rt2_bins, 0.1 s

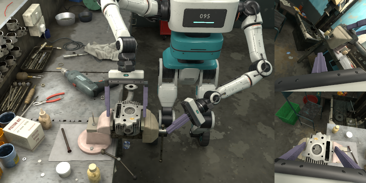R 641 -353 178, 47 1 -88, 0 -100 0, 128. L 575 -173 10, 53 -79 -31, -32 -53 79, 0. Camera 1344 -291 882, -76 -2 -64, -3 100 0

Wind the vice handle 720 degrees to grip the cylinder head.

0 126 128 133 128 128 128 0 128 128 128 128 128 128 255
